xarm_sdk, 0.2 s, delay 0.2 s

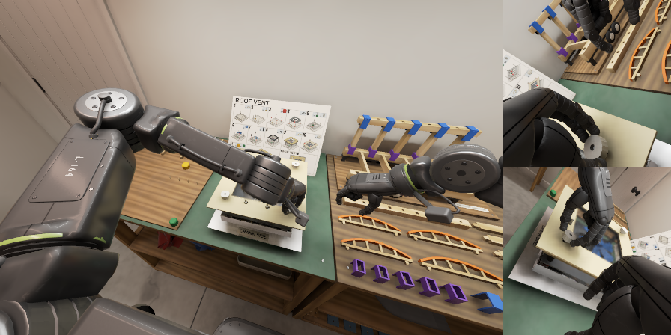R 433 -156 185, 0 0 -100, 34 94 0, 25, tips 13 13 105, 13 66 105, 6 36 62, -8 34 55, -18 33 50. L 413 -14 158, 2 -2 -100, -87 49 -3, 23, tips 12 -20 104, 21 -54 106, 6 -56 105, -8 -36 47, -18 -35 43. Base. Camera 134 20 543, 71 19 -68, 26 -97 0
right.set_servo_cartesian([433.2, -156.4, 184.5, 179.9, -0.2, 160.4])
right.set_gripper_position(268)
right.move_thumb(12.7, 13.1, 104.8)
right.move_index(12.6, 65.6, 105.2)
right.move_middle(5.7, 36.4, 62.2)
right.move_ring(-8.2, 34.3, 55.0)
right.move_little(-18.1, 33.2, 49.5)
left.set_servo_cartesian([412.7, -13.6, 157.7, -178.5, -0.4, -119.5])
left.set_gripper_position(240)
left.move_thumb(11.5, -19.6, 104.3)
left.move_index(20.6, -53.8, 105.8)
left.move_middle(6.0, -56.0, 105.3)
left.move_ring(-8.3, -35.7, 47.3)
left.move_little(-18.1, -34.9, 42.6)
base.move(0.0, 0.0, 0.0)

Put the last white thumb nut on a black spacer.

right.set_gripper_position(270)
right.move_index(12.2, 65.7, 105.3)
right.move_middle(5.4, 36.5, 62.6)
right.move_ring(-8.2, 34.3, 55.1)
right.move_little(-17.9, 33.2, 49.6)
left.set_servo_cartesian([423.5, 76.1, 188.6, -179.2, -0.3, -110.4])
left.set_gripper_position(373)
left.move_thumb(12.7, -16.2, 104.4)
left.move_index(19.8, -64.4, 105.0)
left.move_middle(6.0, -63.0, 105.3)
left.move_ring(-8.3, -33.7, 52.3)
left.move_little(-18.2, -32.7, 48.0)
